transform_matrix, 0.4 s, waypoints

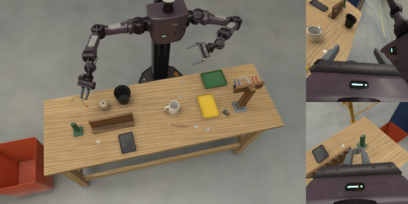R 534 -696 276, 64 -41 -65, -54 -84 0, 24. L 386 99 334, -7 -88 -47, -90 -15 42, 110. Base. Camera 1425 -405 1729, -46 10 -88, 21 98 0
right matrix: 0.543 -0.541 0.642 0.534 -0.352 -0.841 -0.411 -0.696 0.763 -0.003 -0.647 0.276; gripper: 0.024
left matrix: 0.439 -0.896 -0.068 0.386 -0.448 -0.152 -0.881 0.099 0.779 0.418 -0.468 0.334; gripper: 0.110
base: 0.000 0.000 0.000

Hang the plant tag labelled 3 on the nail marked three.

right matrix: 0.597 -0.380 0.707 0.595 -0.247 -0.925 -0.288 -0.631 0.764 -0.003 -0.646 0.251; gripper: 0.019
left matrix: 0.438 -0.896 -0.068 0.386 -0.447 -0.151 -0.882 0.099 0.780 0.417 -0.467 0.334
